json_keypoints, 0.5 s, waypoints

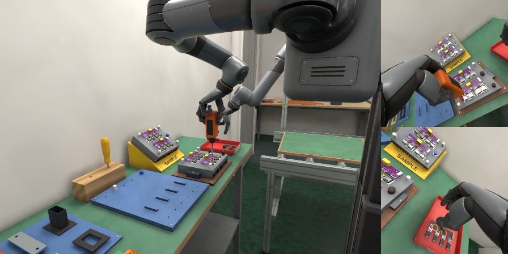R 498 -375 110, -1 1 -100, 100 9 -1, 30, tips 17 24 124, 26 70 124, 6 70 125, -13 40 67. L 427 -120 226, -1 -3 -100, -100 -9 1, 35, tips 18 -21 123, 26 -72 124, 6 -72 124, -14 -43 57. Base. Camera 39 665 414, 51 -82 -24, -85 -52 -2
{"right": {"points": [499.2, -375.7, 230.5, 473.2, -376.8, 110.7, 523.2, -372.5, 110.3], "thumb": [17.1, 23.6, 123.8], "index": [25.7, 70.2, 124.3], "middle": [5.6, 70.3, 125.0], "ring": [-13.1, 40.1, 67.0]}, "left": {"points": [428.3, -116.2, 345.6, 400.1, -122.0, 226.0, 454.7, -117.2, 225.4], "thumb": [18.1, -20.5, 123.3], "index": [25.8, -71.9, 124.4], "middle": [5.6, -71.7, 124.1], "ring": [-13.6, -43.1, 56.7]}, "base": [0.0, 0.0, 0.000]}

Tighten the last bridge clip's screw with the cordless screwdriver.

{"right": {"points": [500.4, -376.1, 230.0, 474.4, -377.1, 110.2, 524.1, -372.8, 109.8], "thumb": [17.1, 23.3, 123.8], "index": [25.6, 70.4, 124.8], "middle": [5.6, 70.2, 125.0], "ring": [-13.2, 40.1, 66.4]}, "left": {"points": [428.3, -116.4, 338.2, 407.3, -120.8, 218.6, 446.1, -117.4, 218.0], "thumb": [23.8, -71.4, 98.4], "index": [23.8, -43.9, 114.5], "middle": [5.6, -47.0, 113.7], "ring": [-13.5, -43.0, 56.7]}}
